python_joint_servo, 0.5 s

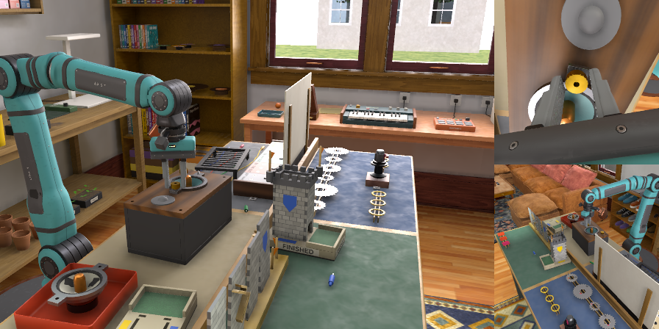R joints 24 -13 111 0 83 -121, 458 -190 166, 1 0 -100, -99 -12 -1, 31. Base. Camera 697 -1325 604, -4 95 -32, 100 5 0
arm.servo_j([0.426, -0.231, 1.938, -0.005, 1.442, -2.113])
arm.gripper.move(0.031)
base.move(0.000, 0.000, 0.000)

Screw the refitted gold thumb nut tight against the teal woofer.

arm.servo_j([0.423, -0.228, 1.936, -0.011, 1.448, -2.293])
arm.gripper.move(0.012)
